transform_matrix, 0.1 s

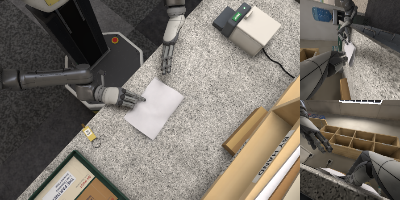R 451 -93 23, 80 47 -37, 41 3 91, 0, tips 17 40 136, 18 54 135, 7 48 68, -12 47 60. L 460 142 69, 73 3 -68, -5 100 0, 38, tips 30 -105 101, 29 -152 109, 5 -166 110, -19 -156 105. Camera 623 -233 953, -15 17 -97, 75 66 -1
right matrix: -0.439 0.405 0.802 0.451 0.883 0.028 0.469 -0.093 0.168 0.914 -0.370 0.023; gripper: 0.000; thumb: 0.017 0.040 0.136; index: 0.018 0.054 0.135; middle: 0.007 0.048 0.068; ring: -0.012 0.047 0.060
left matrix: -0.677 -0.047 0.734 0.460 -0.032 0.999 0.034 0.142 -0.735 -0.001 -0.678 0.069; gripper: 0.038; thumb: 0.030 -0.105 0.101; index: 0.029 -0.152 0.109; middle: 0.005 -0.166 0.110; ring: -0.019 -0.156 0.105

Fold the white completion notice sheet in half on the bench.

right matrix: -0.442 0.401 0.802 0.451 0.881 0.025 0.473 -0.093 0.169 0.916 -0.364 0.023; thumb: 0.019 0.058 0.130; index: 0.020 0.040 0.130; middle: 0.007 0.047 0.068; ring: -0.011 0.046 0.061
left matrix: -0.643 -0.013 0.766 0.467 -0.008 1.000 0.010 0.138 -0.766 0.001 -0.643 0.069; thumb: 0.031 -0.104 0.101; index: 0.029 -0.155 0.105
